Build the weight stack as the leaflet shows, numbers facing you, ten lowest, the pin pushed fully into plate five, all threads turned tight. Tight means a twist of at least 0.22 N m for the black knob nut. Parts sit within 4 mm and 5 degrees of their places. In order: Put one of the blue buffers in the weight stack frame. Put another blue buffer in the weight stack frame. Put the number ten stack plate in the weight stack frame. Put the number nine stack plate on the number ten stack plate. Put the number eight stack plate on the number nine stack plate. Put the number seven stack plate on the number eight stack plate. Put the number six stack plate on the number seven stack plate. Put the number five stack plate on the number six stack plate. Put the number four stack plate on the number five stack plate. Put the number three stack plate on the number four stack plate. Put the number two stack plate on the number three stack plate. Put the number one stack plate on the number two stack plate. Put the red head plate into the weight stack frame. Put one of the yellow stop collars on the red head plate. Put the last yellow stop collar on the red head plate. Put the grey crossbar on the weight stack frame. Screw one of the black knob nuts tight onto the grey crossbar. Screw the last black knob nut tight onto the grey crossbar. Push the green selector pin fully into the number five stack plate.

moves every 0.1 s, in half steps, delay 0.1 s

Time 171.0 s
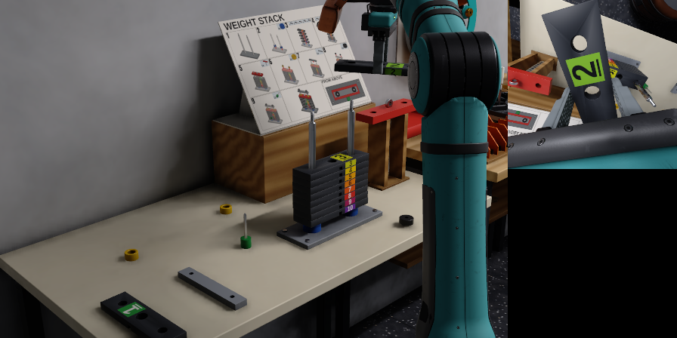C520 R566586640498600501475500403056

R428474468500420498500
R424510467500420498500
R422540469500420498500
R424564471500424498500
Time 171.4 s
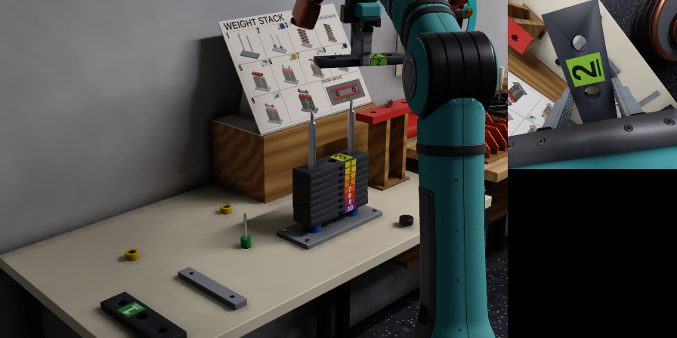C520 R554582634499600500524500403056

R429572474500430498500
R449568479500450498500
R469558486500470500500
R486534493500488500500
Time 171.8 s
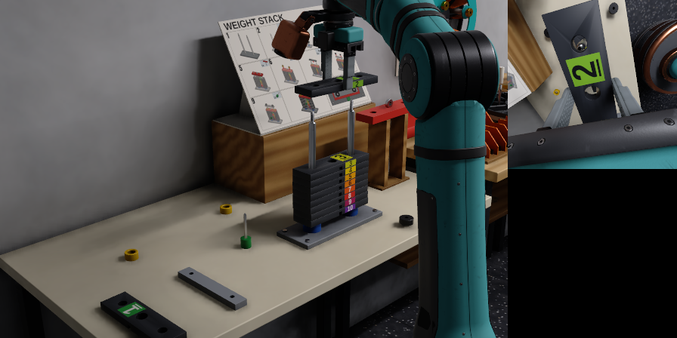C520 R542595630500600500562500422056

hold
hold
hold
hold
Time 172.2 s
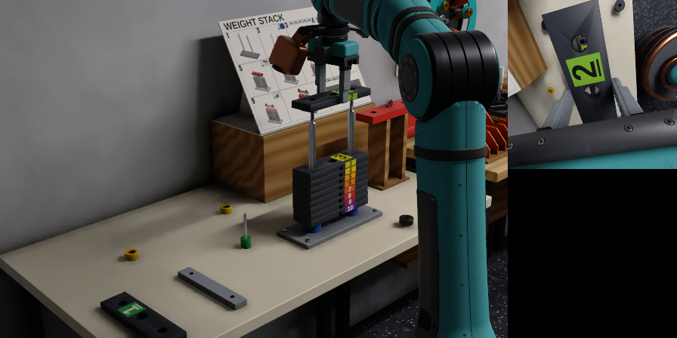C520 R540601630500600500566500425056

R502506496
R502520494
R500526494
R496520492
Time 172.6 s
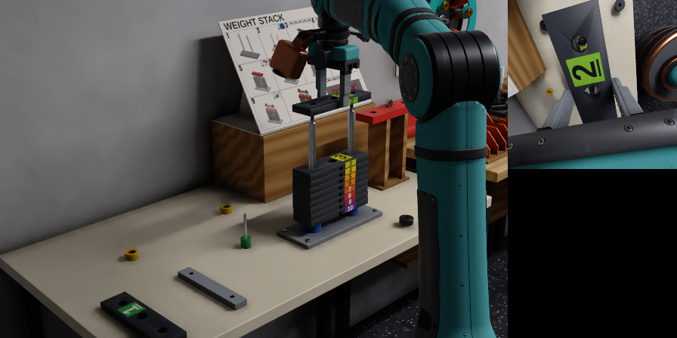C520 R540604630500600500566500425056

R492514492
R492510492
R494508494
R498508494
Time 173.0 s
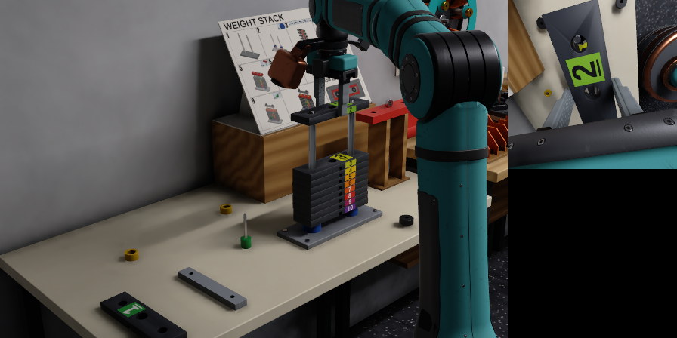C520 R539609629500600500566500425056

R498504494
hold
hold
R498506496511500487512
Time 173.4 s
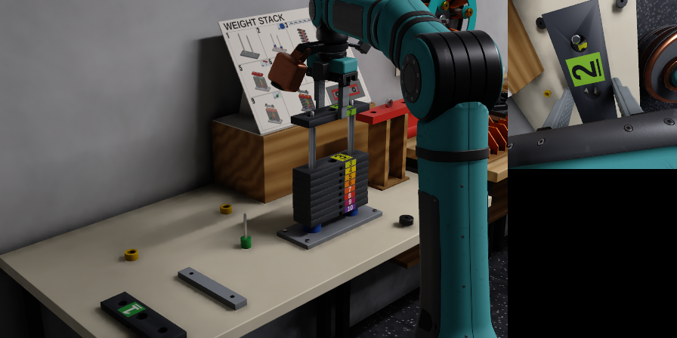C520 R539610629500600500566500425056

R496506494526500471500
R494504492539500456500
R494496492547498449500
R494492494551498443500
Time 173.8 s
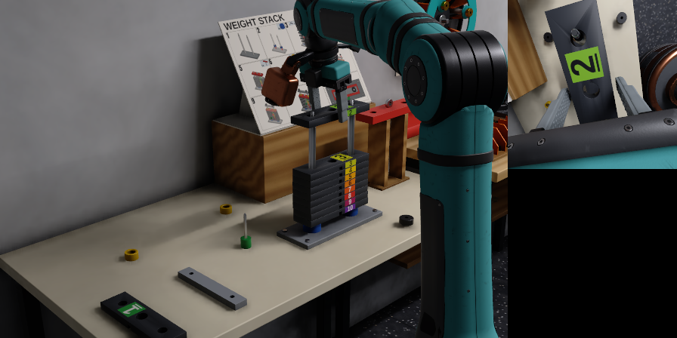C520 R539611628517597515566500425068

R494490494554498441500
R492488492554500441500
R490486491551500443500
R490486491545500449500
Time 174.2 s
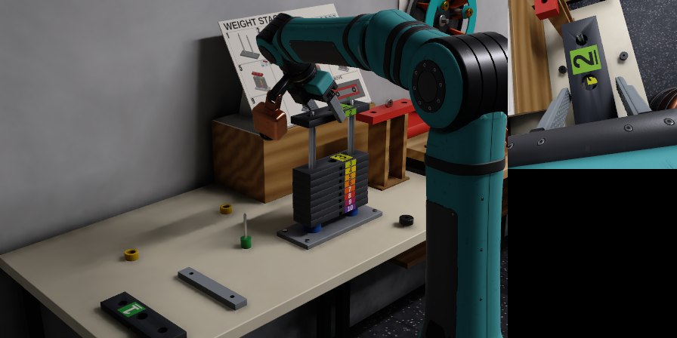C520 R538609627548577543566500425068

R490488491539498458500
R494490494526498473500
R498492496513498487460
R500496498504500496460
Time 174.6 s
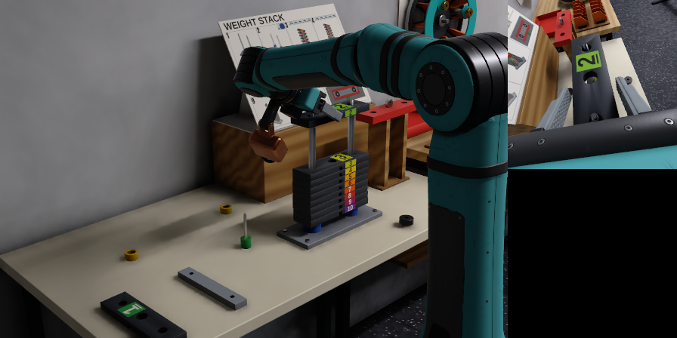C520 R536608626563553557567500426068

R500498498500500500460
R500498498500500502490
R502498498500500500490
R504496502500500500490
R508494504
R510494505
